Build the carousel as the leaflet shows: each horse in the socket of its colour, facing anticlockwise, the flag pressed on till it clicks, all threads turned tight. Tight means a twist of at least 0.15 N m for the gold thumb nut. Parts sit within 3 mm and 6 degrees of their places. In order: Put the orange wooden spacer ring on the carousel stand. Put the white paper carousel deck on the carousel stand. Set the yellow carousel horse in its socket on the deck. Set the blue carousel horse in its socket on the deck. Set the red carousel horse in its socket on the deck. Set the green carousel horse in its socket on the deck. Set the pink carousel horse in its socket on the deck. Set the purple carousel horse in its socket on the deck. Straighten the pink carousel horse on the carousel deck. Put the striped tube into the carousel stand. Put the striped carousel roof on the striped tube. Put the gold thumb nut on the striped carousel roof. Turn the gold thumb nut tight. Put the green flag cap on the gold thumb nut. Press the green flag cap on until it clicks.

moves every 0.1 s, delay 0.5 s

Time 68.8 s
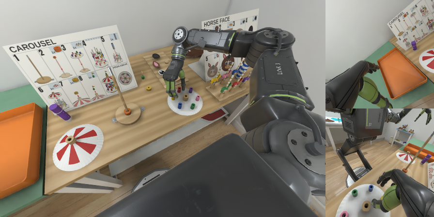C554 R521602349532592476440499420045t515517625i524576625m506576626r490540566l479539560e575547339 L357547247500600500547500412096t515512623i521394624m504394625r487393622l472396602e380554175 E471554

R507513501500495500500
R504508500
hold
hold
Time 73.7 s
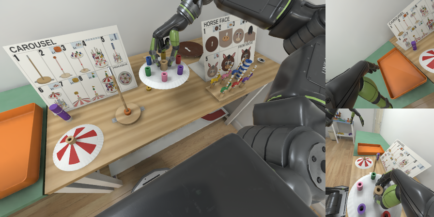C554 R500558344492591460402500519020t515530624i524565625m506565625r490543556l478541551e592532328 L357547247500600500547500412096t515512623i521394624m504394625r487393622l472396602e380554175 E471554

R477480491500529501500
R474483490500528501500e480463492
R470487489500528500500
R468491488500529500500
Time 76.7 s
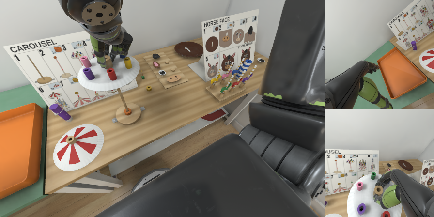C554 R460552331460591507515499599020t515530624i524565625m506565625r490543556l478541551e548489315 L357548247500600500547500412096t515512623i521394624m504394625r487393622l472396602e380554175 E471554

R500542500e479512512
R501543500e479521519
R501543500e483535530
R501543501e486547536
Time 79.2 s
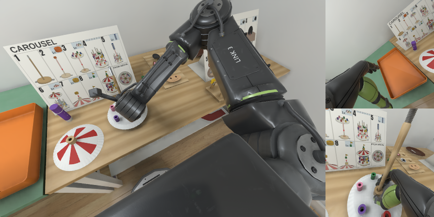C554 R460608331460591507515499599030t515525624i524570626m506570625r490543556l478541551e530532341 L357548247500600500547500412096t515512623i521394624m504394625r487393622l472396602e380554175 E471554

Rr500501503
Rr500500502l501500502
R501495500l501500502e502501501
R502487499r500499501e508504503
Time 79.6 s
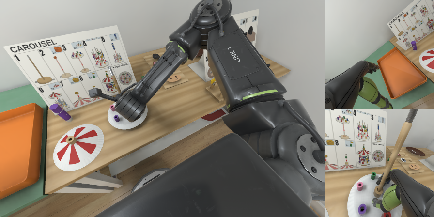C554 R460608331460591507515499599039t515520624i524574626m506574625r490541561l478539555e531532341 L357548247500600500547500412096t515512623i521394624m504394625r487393622l472396602e380554175 E471554

R511480498r500499501l500500501e515499502
R524477497
R533474496
R535474495
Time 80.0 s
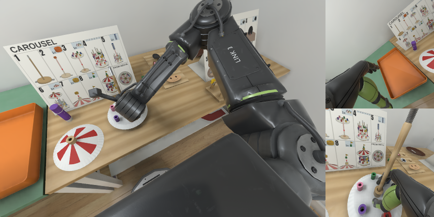C554 R460608331460591507515499599040t515520624i524574626m507574625r490541565l479539558e531533341 L357548247500600500547500412096t515512623i521394624m504394625r487393622l472396602e380554175 E471554

R529476496
R521482498
R512489499
R505495499
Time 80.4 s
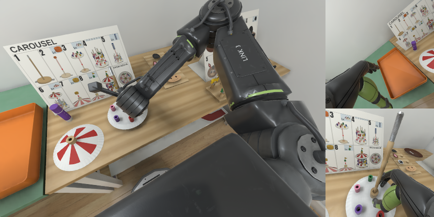C554 R468598330460591507515499599040t515520624i524574626m507574625r490540566l479539559e542530342 L357548247500600500547500412096t515512623i521394624m504394625r487393622l472396602e380554175 E471554

hold
hold
hold
Rt500499500i499502500m500499500
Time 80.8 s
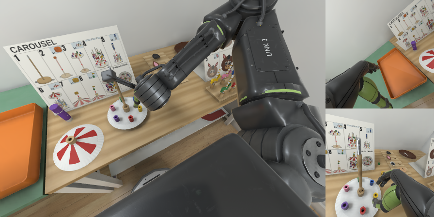C554 R477591329459591508515498599040t515520624i524574626m507574625r490540566l479539559e552526341 L357548247500600500547500412096t515512623i521394624m504394625r487393622l472396602e380554175 E471554

Rt500493502i498509502m499491497
Rt500481502i495521501m498478480
Rt500474499i495526498m499472461
Rt501477497i494520496m501482457
hold
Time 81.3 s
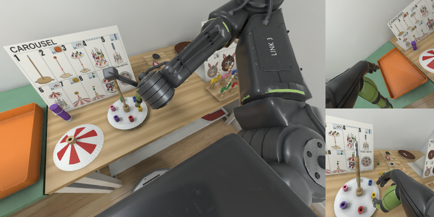C554 R478590328460591507515499599040t515519624i524575626m507573625r490540566l479539559e552525341 L357548247500600500547500412096t515512623i521394624m504394625r487393622l472396602e380554175 E471554

Ri497504499m501498491
Rm500500497
hold
hold
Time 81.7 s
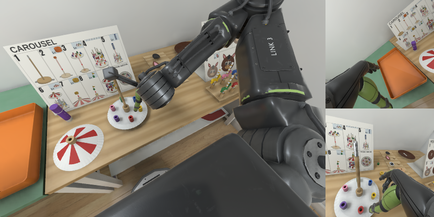C554 R478590328460591508515499599065t515494624i518602625m505544586r490540566l479539559e552525341 L357548247500600500547500412096t515512623i521394624m504394625r487393622l472396602e380554175 E471554

R508498509t500511501i500488502
R516497519500499499500e532501496
R526496529499498499500t499512500i500487499e551504491
R535494535499497499500t500510495i500489491e564511485
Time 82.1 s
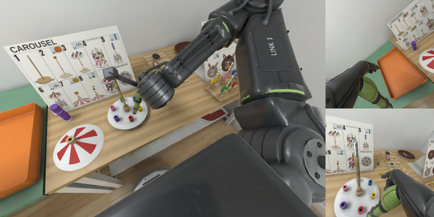C554 R478590328460591508515499599072t515488623i515606624m506544575r490540566l479539559e552525340 L357548247500600500547500412096t515512623i521394624m504394625r487393622l472396602e380554175 E471554

R542493536500497499500t500512489i500488485e569517478
R546493533500497498500t501512484i501489485e567523472
R550493528500497498500t501510487i502490491e563528465
R552493524500496498500t501512493i502490497e559530459
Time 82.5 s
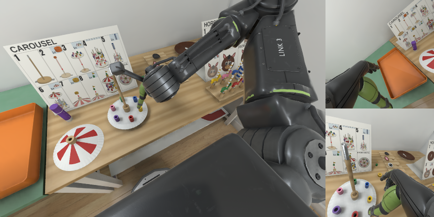C554 R484589336461592506514499599054t515500624i515592625m506544575r490540566l479539559e566526339 L357548247500600500547500412096t515512623i521394624m504394625r487393622l472396602e380554175 E471554

R553493520500496498500t501510497i501494499
R554493519500497498500t501510499i500495500
R555494519500497498500t500501500i500499500
R554493519500497498500t499498499i500495498m500500498r500500499l500501499
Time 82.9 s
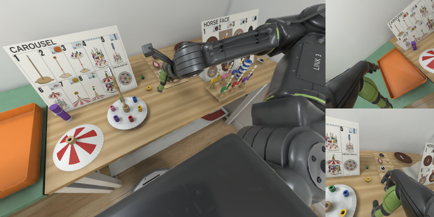C554 R502587349462592504509499600029t517515609i516576608m506544575r490540566l479539559e595536326 L357548247500600500547500412096t515512623i521394624m504394625r487393622l472396602e380554175 E471554

R553493518500496498500t500499500i500497500m501500500r500500501l500500501
R553493518500496498500t500503500r500500501l500500501e510527472
R553494519499497497500m500500501e507523478
R552494518499497497500t500503499i501496499m499500499r500500499l501500499e504517484
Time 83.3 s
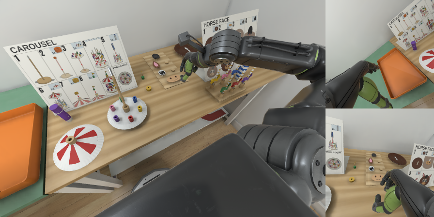C554 R525584358464593502503499600015t517527606i517569608m506544574r490540566l479539559e614552307 L357548247500600500547500412096t515512623i521394624m504394625r487393622l472396602e380554175 E471554

R550493518500496498500t500501500i500499500m499500500r500499500l501500500e503512487
R545496516500497498500t500503499i500497499m500500499r500500499l500500499
R530503511500498499500t500500501i499502501m500500501r500500501l500500501
R515512505
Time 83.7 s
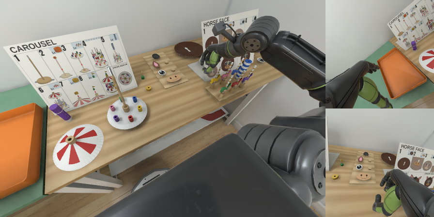C554 R548581366466594500498500600013t517527606i517566608m507544574r490540566l478539560e619563294 L357547247500600500547500412096t515512623i521394624m504394625r487393622l472396602e380554175 E471554

R505510502500500499500
hold
Rr500500499l500500499
R499499501
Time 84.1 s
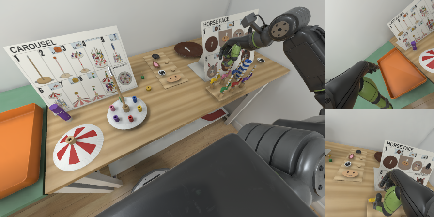C554 R567580372467595498494500600009t517530606i518564607m506543573r490540566l479539559e620567290 L357547247500600500547500412096t515512623i521394624m504394625r487393622l472396602e380554175 E471554

hold
hold
hold
hold
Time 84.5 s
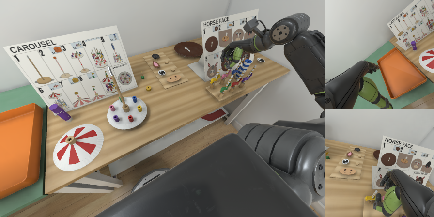C554 R568582372468595498494500600011t517528607i517566608m506543574r490540566l479539559e620568289 L357548247500600500547500412096t515512623i521394624m504394625r487393622l472396602e380554175 E471554

hold
R498500501
hold
R499500501
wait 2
R497507500
R496514500
R497517500
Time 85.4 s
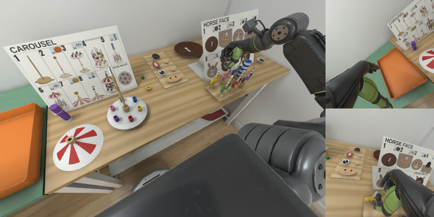C554 R568583373468595498494500600011t517528607i517566608m506543574r490540566l478539559e620567289 L357548247500600500547500412096t515512623i521394624m504394625r487393622l472396602e380554175 E471554

R498515500
R499509500
hold
hold
hold
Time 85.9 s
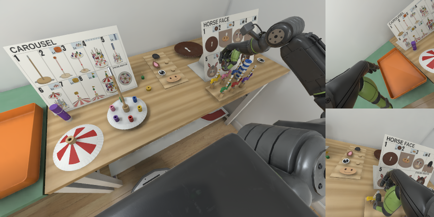C554 R567587372468595498494500600011t517528607i517566608m506543574r490540566l478539559e620568288 L357548247500600500547500412096t515512623i521394624m504394625r487393622l472396602e380554175 E471554

hold
R501500500t501505500i501494500
Re499505500
Ri501494500
Ri501494500
Rt500501500i501494500
Rt499502499i500494499
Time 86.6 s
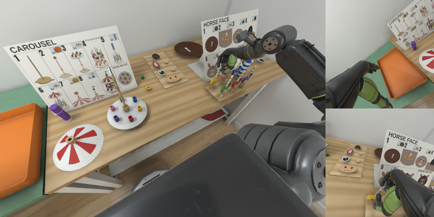C554 R566590372468595498494500600011t517529607i517566608m506543574r490540566l478539559e620568287 L357548247500600500547500412096t515512623i521394624m504394625r487393622l472396602e380554175 E471554

Rt499503499i500495499
Rt500500499i500498499
R500498501t501502498i501497497m500500498r500500499l500500499
R500490501t501504498i501496497m500500497r500500497l501500497
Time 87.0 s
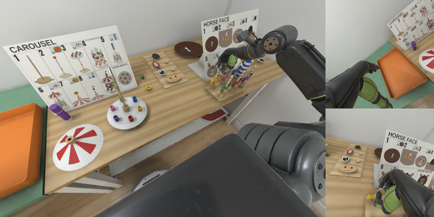C554 R567590372468595498494500600001t518534607i519556609m506543574r490540566l478539559e620569287 L357547247500600500547500412096t515512623i521394624m504394625r487393622l472396602e380554175 E471554

R500482500m500500497
R499479500i500495498m500500497r500500497l501501497
R499481501i501495498m500500497r500500497
R499488501t500504498m500500497r500500497l500501498
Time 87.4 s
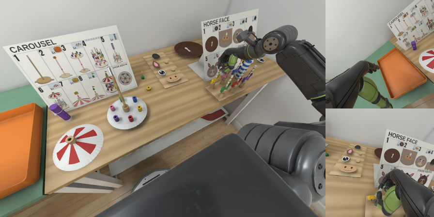C554 R567590372468595498494500600000t517534606i519554608m506543574r490540566l478539559e620569287 L357547247500600500547500412096t515512623i521394624m504394625r487393622l472396602e380554175 E471554

Rt500505498m500500497r500500497l500500498
R500499500
Rm500500497r500501497l500501498
hold
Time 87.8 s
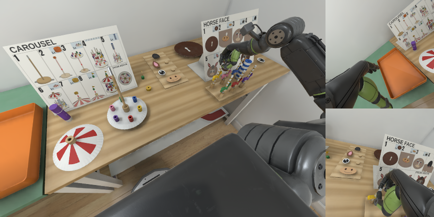C554 R567582372468595498494500600000t518535606i519553608m506544570r490540562l479540555e620567290 L357547247500600500547500412096t515512623i521394624m504394625r487393622l472396602e380554175 E471554

Ri500495497m500500497l500501498
Rm500501498r499501499
hold
R498500500
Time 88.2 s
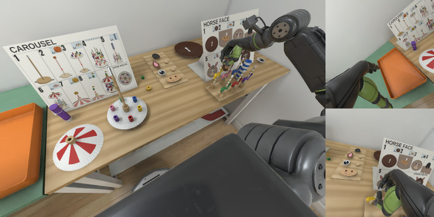C554 R567581372468595498494500600000t517535606i519553608m506544566r490540558l479540553e620567290 L357547247500600500547500412096t515512623i521394624m504394625r487393622l472396602e380554175 E471554

R491499497500497500500m500501499r500502499l500501500
R481498493501494500500
R470497488501491500500
R460496484501489500500e497495510
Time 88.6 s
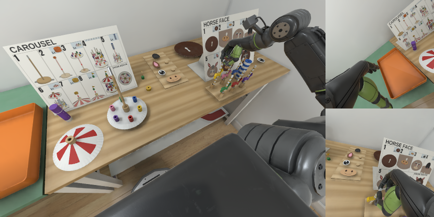C554 R567581372468595498494500600000t517535606i519553608m506544563r490541557l478541551e620567290 L357547247500600500547500412096t515512623i521394624m504394625r487393622l472396602e380554175 E471554

R454495481501487501500e495493514
R452495481501487501500e495489516
R452496480501486500500
R452496480501486500500
